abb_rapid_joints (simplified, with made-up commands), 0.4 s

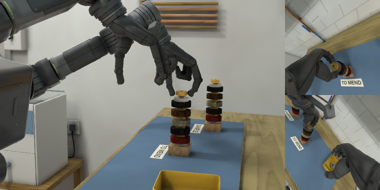R joints 135 34 -89 89 98 -80 35, 539 -102 1120, 0 0 -100, 92 40 0, 67, tips 15 5 124, 21 87 125, 4 88 125, -12 88 122, -27 90 109. L joints 131 26 -96 85 81 -91 75, 595 120 1059, 0 -1 -100, -94 -33 0, 35, tips 15 -22 124, 24 -72 125, 7 -72 125, -10 -40 64, -21 -39 58. Torso joints 173. Camera 766 -897 1233, -26 95 -18, 96 27 1
T_ROB_R: MoveAbsJ [135.0,34.5,-89.1,89.3,97.8,-79.7,34.9], v10, fine, tool0;
T_ROB_R: g_MoveTo 67.0;
T_ROB_R: Set_thumb [15.1,5.5,124.4];
T_ROB_R: Set_index [21.2,87.3,125.2];
T_ROB_R: Set_middle [3.6,87.5,125.4];
T_ROB_R: Set_ring [-12.4,88.0,121.9];
T_ROB_R: Set_little [-27.1,89.6,109.0];
T_ROB_L: MoveAbsJ [130.7,25.8,-95.9,84.6,80.6,-91.0,75.4], v10, fine, tool0;
T_ROB_L: g_MoveTo 35.0;
T_ROB_L: Set_thumb [15.0,-21.8,124.4];
T_ROB_L: Set_index [24.0,-71.8,125.3];
T_ROB_L: Set_middle [6.7,-71.8,125.1];
T_ROB_L: Set_ring [-9.6,-39.8,64.1];
T_ROB_L: Set_little [-21.2,-38.8,58.0];
Set_torso [172.6];

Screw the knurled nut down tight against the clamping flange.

T_ROB_R: MoveAbsJ [135.0,34.5,-89.1,89.4,97.8,-79.6,34.9], v10, fine, tool0;
T_ROB_R: g_MoveTo 66.8;
T_ROB_R: Set_thumb [15.2,5.3,124.4];
T_ROB_R: Set_index [21.1,88.0,125.2];
T_ROB_R: Set_middle [3.6,87.7,125.4];
T_ROB_R: Set_ring [-12.4,88.2,121.9];
T_ROB_R: Set_little [-27.1,89.7,109.2];
T_ROB_L: MoveAbsJ [134.4,5.7,-111.5,58.8,94.4,-111.9,113.9], v300, fine, tool0;
T_ROB_L: g_MoveTo 35.5;
T_ROB_L: Set_thumb [15.2,-21.9,124.4];
T_ROB_L: Set_index [24.0,-71.9,125.2];
T_ROB_L: Set_middle [6.7,-71.9,125.0];
T_ROB_L: Set_ring [-9.7,-39.8,66.1];
T_ROB_L: Set_little [-21.1,-39.3,59.7];
